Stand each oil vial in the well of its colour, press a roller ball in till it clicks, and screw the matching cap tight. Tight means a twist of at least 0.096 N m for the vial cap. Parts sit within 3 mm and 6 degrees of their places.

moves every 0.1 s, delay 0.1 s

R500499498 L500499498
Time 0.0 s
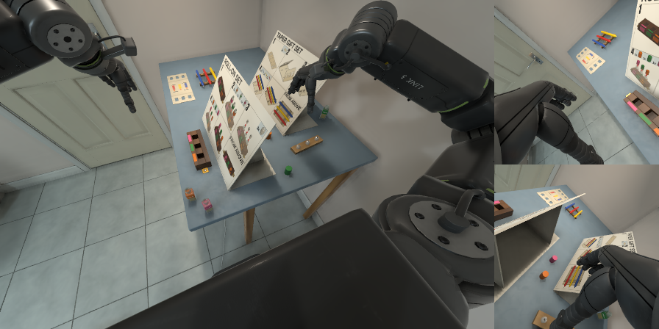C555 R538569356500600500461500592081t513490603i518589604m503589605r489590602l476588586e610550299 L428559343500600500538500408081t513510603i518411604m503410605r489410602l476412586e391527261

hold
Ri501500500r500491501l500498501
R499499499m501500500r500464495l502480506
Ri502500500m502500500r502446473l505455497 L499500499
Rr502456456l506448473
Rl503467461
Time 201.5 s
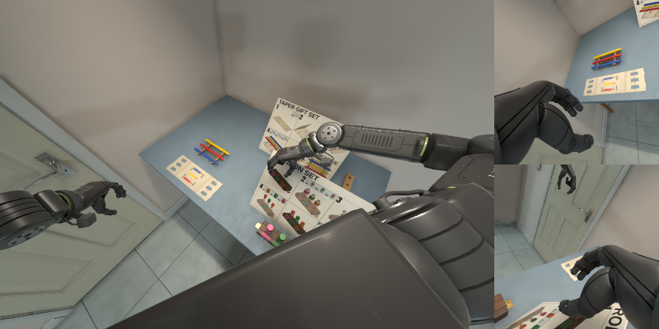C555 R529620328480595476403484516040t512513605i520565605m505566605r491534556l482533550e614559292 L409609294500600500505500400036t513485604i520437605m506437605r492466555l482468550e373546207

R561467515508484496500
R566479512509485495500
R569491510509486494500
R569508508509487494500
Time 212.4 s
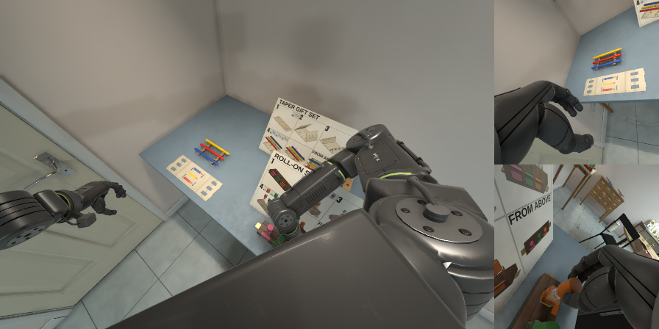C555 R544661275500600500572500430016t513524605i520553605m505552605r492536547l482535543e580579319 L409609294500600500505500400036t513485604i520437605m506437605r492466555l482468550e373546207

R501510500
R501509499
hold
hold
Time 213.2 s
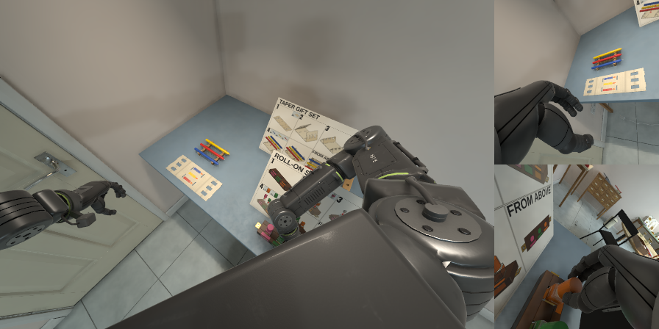C555 R544664275500600499564499423016t513524605i520553605m506552605r492536547l482535543e580580319 L409609294500600500505500400036t513485604i520437605m506437605r492466555l482468550e374546207

R501501500501568500500
R501501500501570500500
R500501501500570501500e547477465
R500501501500571501500
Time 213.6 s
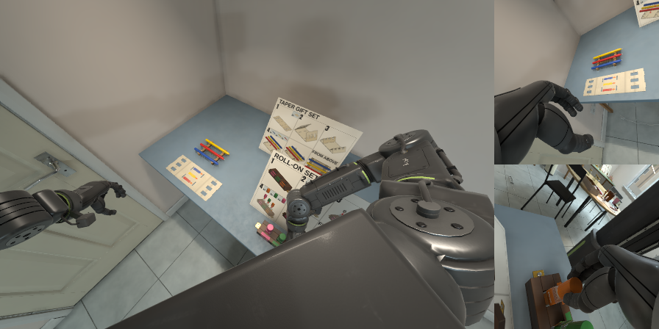C555 R543664275501600500495500400016t512524605i521552605m506553605r492536547l482535543e595575310 L409609294500600500505500400036t513485604i520437605m506437605r492466555l482468550e373546207

R500501501501570501500
R501500501501567500500t503519494i498493498m499488494
R501501502501563500500
R501500501500555501500
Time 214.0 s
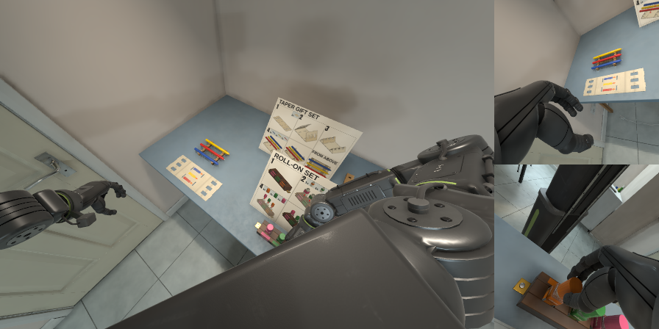C555 R543664275501600500427501432016t512524605i521552605m506552605r492536547l482535543e608568299 L408609294500600500505500400036t513485604i520437605m506437605r492466555l482468550e373546207

R500500500500546501500
R500500499500538502500
R500500499500533501500
R501500499500532501500
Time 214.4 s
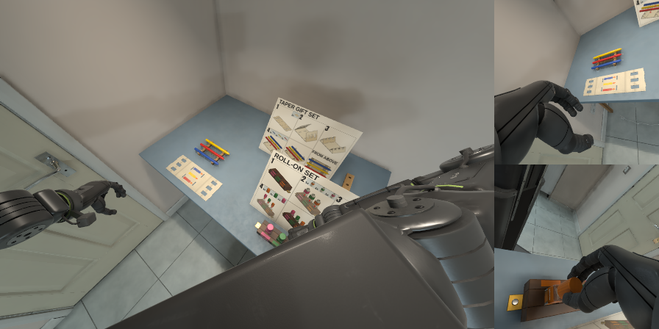C555 R543664276501600500403501477016t513524605i520552605m506552605r492536547l482535543e613565291 L408609294500600500505500400036t513485604i520437605m506437605r492466555l482468550e373546207

R501500499500535501500
R500500500501540501500e509507473
R499500500501545501500
R499500500501554501500
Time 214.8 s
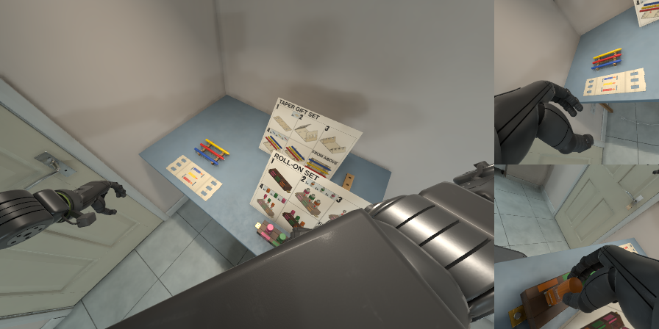C555 R543664275501600499401501516016t512524605i520552606m506552605r492536547l482535543e617566283 L408609294500600500505500400036t513485604i520437605m506437605r492466555l482468550e373546207

R500500501501562500500
R500500501501568500500t504520494
R501500500502570500500
R501500499501570499500
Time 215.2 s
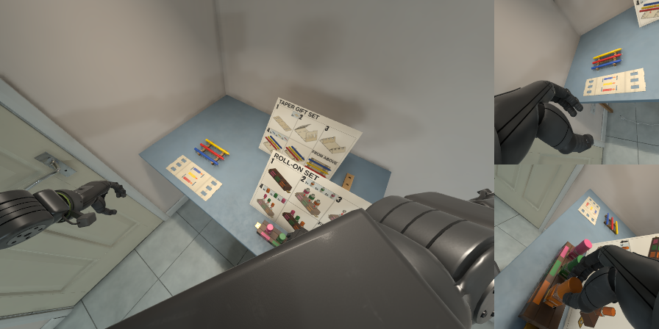C555 R543664276500600499433501574016t513524605i520553606m506552605r492536547l482535543e618573273 L408609294500600500505500400036t513485604i520437605m506437605r492466555l482468550e373546207

R501500499501570499500
R500500499501570499500e466549406
R499501499501571499500e445547384
R500501498500571499500e417541369
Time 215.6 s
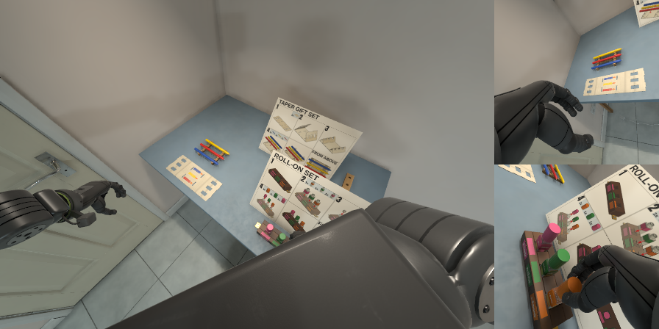C555 R543664276499600500504500600016t513524605i520553606m506552605r492536547l482535543e613587251 L408609294500600500505500400036t513485604i520437605m506437605r492466555l482468550e373546207

R502501498500568499500e392531375
R503501497500549499500e408518412
R502501498500528499500
hold
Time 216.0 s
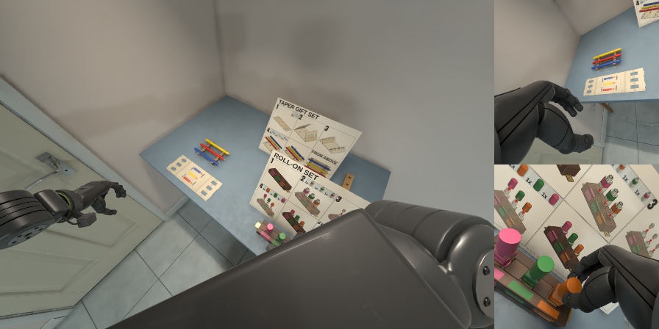C555 R543664277499600500566500575016t513523605i520553606m506552605r492536547l482535543e586599213 L409609294500600500505500400036t513485604i520437605m506437605r492466555l482468550e373546208

hold
R503501500500501500500
hold
hold
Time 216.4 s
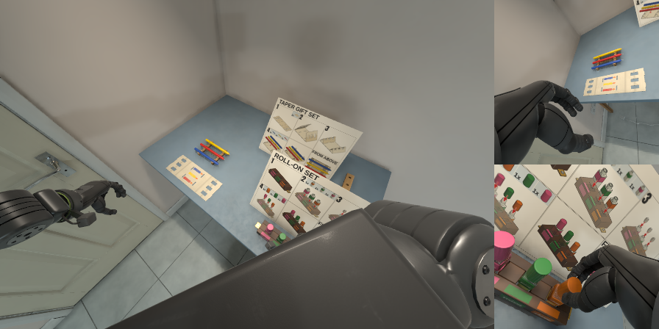C555 R544664276500600500570500572016t514523605i520553606m506552605r492536547l482535543e580599208 L408609294500600500505500400036t513485604i520437605m506437605r492466555l482468550e373546208

Rt502519494m499489496
Rt501509498i499496499m499495498e496499496
R502500499t500499500i499500500m500500499
R503500498i500501500m500501500e491495490
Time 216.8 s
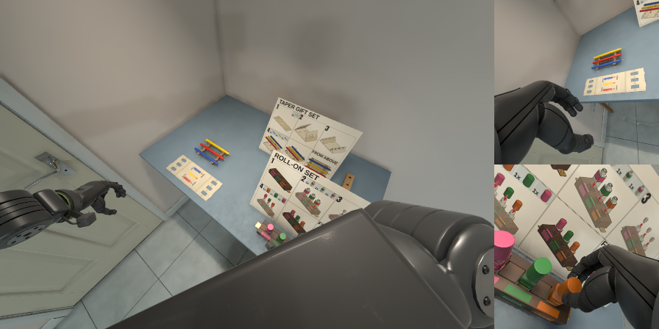C555 R544664276500600500570500572017t514523605i520553606m505552605r492536547l482535543e580599208 L409609294500600500505500400036t513485604i520437605m506437605r492466555l482468550e373546208

R503500498500496500500t500498500i500502500m501502500e496493492
R502500498500478500500t500498500i500502500m500502500e523485503
R502500499500457500500t500497500i500503500m500504500e558477525
R501500500500440500500t500494499i500507499m500508500r500500501l500500502e584469550
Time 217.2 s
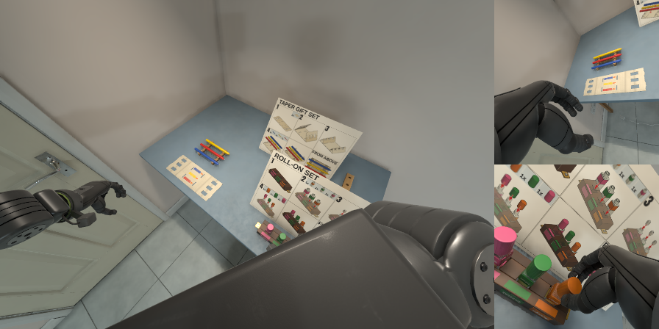C555 R545665275500600500561500579022t513520605i520556606m506555605r492536547l482535543e580597206 L409609294500600500505500400036t513485604i520437605m506437605r492466555l482468550e374546208

R502500500500432500500t500496499r500498505l500498504
R501500500500429501500m500504501r500499504l501497504e582460591
R500500499499429501500t499500500i500501500r500497504l501498504e571459619
R499500499499429501500m499500500r500498503l500500502e553459637
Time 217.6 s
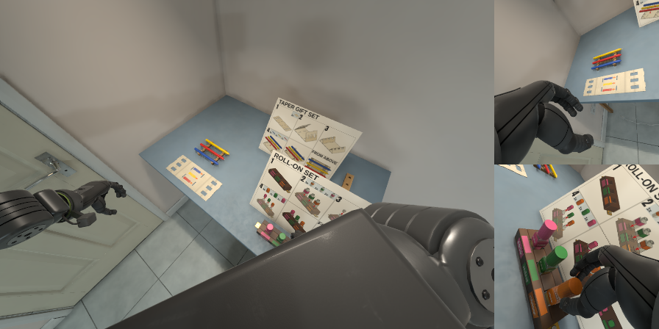C555 R544665276501600501491499600033t513516604i520562605m506562605r492535551l482533547e605587224 L408609294500600500505500400036t513485604i520437605m506437605r492466555l482468550e373546208

R502500500499429500500l500500502
R504500500499429500500r500500502
R504500500499431499500l500500501
R503499499499438500500l500500501
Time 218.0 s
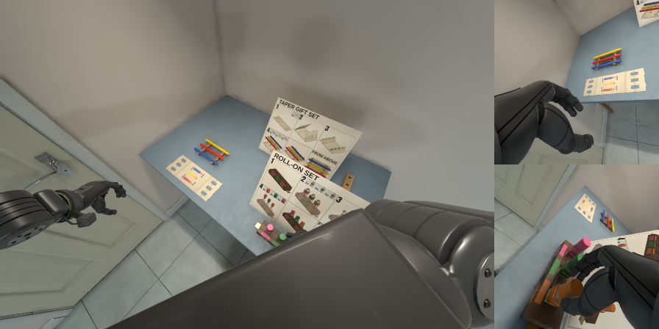C555 R543665275500600501423500563032t512516605i520562605m505562605r492533554l482533549e619574262 L408609294500600500505500400036t513485604i520437605m506437605r492466555l482468550e373546207

R502499499499448500500r500501501
R501499499499455500500
R501499500499460501500
R501498501500464501500r500500501
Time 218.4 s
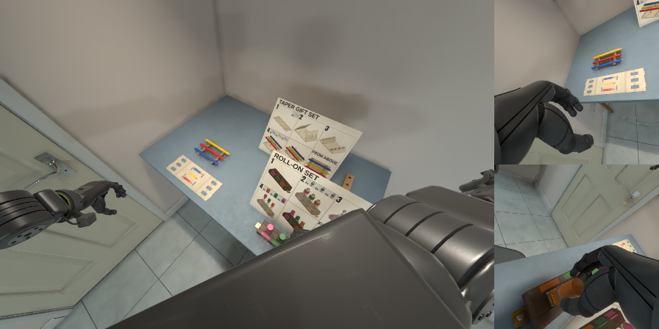C555 R544665275501600500400501509032t512517605i520562605m505562605r492534555l482533550e618567279 L408609294500600500505500400036t513485604i520437605m506437605r492466555l482468550e373546207

R501498502500468501500
R501499501500470501500
R500499499500469500500
R500499498499460500500
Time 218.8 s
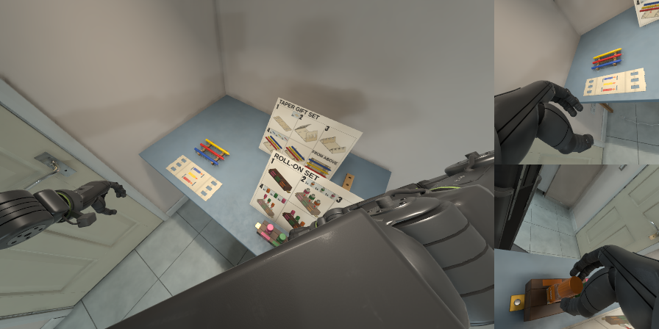C555 R544665275500600501404501472032t512517605i520562605m505562605r492533556l482533550e615565288 L408609294500600500505500400036t513485604i520437605m506437605r492466555l482468550e373546207

R499499498499447500500e487513518
R499498498498436501500
R498498498498430501500
R499498498499429501500
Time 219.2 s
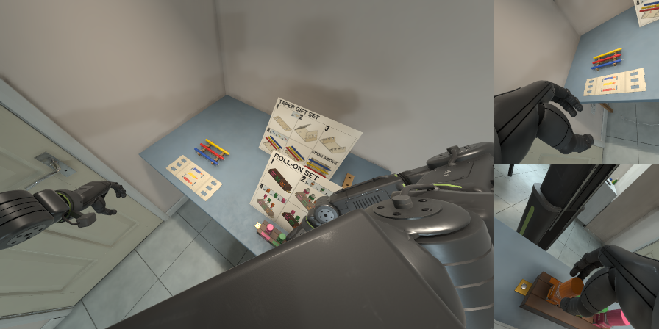C555 R544665275500600501435501424032t512517605i520562605m505562605r492533556l482533550e611568294 L408609294500600500505500400036t513485604i520437605m506437605r492466555l482468550e373546207

R500499498499429500500
R500499499500429499500e459528533
R500500500500430499500e451524538
R501499502501446499500
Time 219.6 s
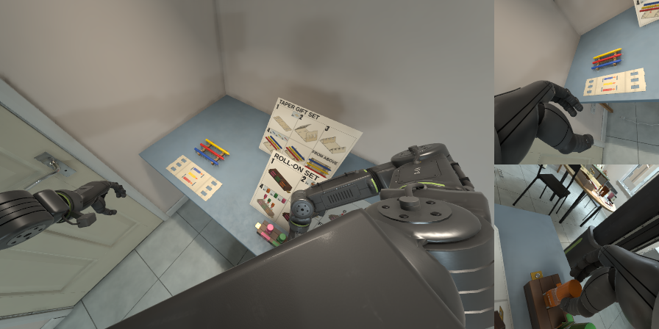C555 R544665274498600499509500400032t512517605i520562605m505562605r492533556l482533550e601578302 L409609294500600500505500400036t513485604i520437605m506437605r492466555l482468550e373546207

R501499502501468499500
hold
hold
hold
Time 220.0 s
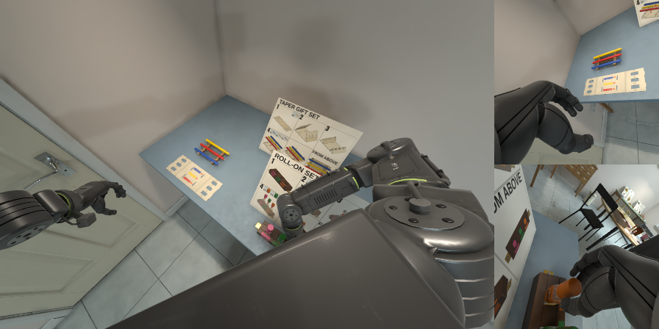C555 R544664274499600500544500410032t512517605i520562605m505562605r492533556l482533550e592581310 L409609294500600500505500400036t513485604i520437605m506437605r492466555l482468550e373546207

hold
hold
Rt500502500i500499500m500499500e495497505
R500500500500500499500t500508500i500493500m500493500
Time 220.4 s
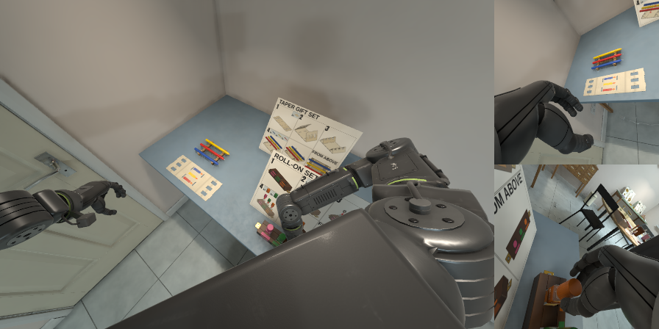C555 R544664275499600500545500411032t512517605i520562605m505562605r492533556l482533550e591582310 L409609294500600500505500400036t513485604i520437605m506437605r492466555l482468550e373546207

Rt500512500i500488500m500489500
Rt500511500i500489500m500489500
R501500499t500504499i499500500m500500499r500500499
R501500499500503500500t501511496i499499498m500499498r500500498l501500498
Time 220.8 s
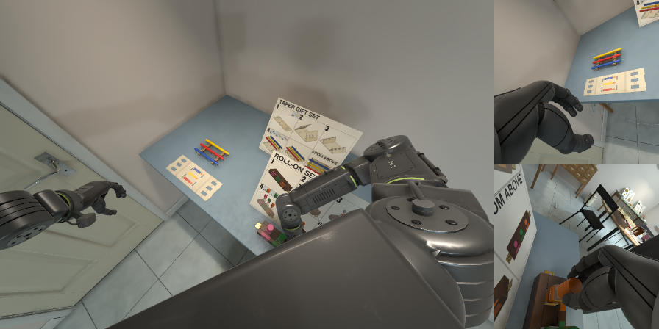C555 R544664275500600500545500411018t512523606i521553606m505553606r492533556l482533550e590581311 L409609294500600500505500400036t513485604i520437605m506437605r492466555l482468550e373546207

R501501499500522500500t502518493i498496497m500496497r500500497
R500501499500543500500t502516494i499493497m500494497
R501500499500561500500t502515495i499490497m500490496r500500498l501500498
R501500500501568500500m500490497r500500498
